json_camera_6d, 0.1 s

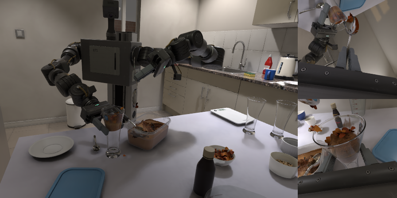R -126 102 635, 71 57 -41, -60 20 -77, 60. L -38 -78 631, -76 56 -33, 18 -32 -93, 7. Camera 404, 6 -95 -29
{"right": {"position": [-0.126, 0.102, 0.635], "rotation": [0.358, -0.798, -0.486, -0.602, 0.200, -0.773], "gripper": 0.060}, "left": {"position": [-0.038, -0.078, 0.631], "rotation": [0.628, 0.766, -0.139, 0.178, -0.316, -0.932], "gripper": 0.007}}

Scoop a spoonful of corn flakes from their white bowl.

{"right": {"position": [-0.126, 0.103, 0.635], "rotation": [0.357, -0.798, -0.486, -0.602, 0.202, -0.772], "gripper": 0.050}, "left": {"position": [0.020, -0.071, 0.631], "rotation": [0.707, 0.679, -0.198, 0.156, -0.423, -0.893], "gripper": 0.000}}
